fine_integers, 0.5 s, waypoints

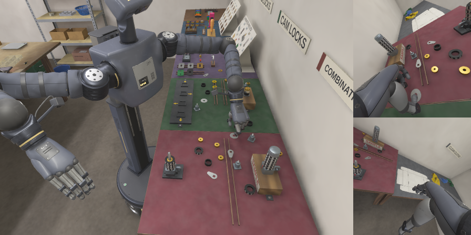R 330 -500 273, 0 0 -100, 100 9 0, 96, tips 15 -12 123, 21 106 124, 4 106 125, -13 107 122, -28 104 102. L 522 122 47, -6 -7 -100, -76 65 0, 28, tips 16 -17 107, 16 -77 108, 6 -44 75, -10 -40 67, -22 -39 60. Camera 759 -568 753, -48 58 -66, 79 60 -5
33020,-49973,27322,21125,23225,18,9600,1501,-1206,12306,2110,10566,12423,396,10634,12532,-1254,10671,12162,-2815,10438,10221,52188,12206,4716,12716,-27842,542,2823,1581,-1709,10716,1603,-7705,10792,599,-4358,7482,-995,-4019,6653,-2151,-3893,6000

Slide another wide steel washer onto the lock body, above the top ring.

33026,-50013,27322,21128,23221,16,9600,1492,-1200,12307,2112,10562,12425,393,10631,12533,-1256,10666,12164,-2815,10434,10224,52934,14139,2690,12838,-27787,545,2838,1586,-1703,10709,1548,-7747,10809,600,-4360,7494,-999,-4021,6658,-2127,-3894,6011
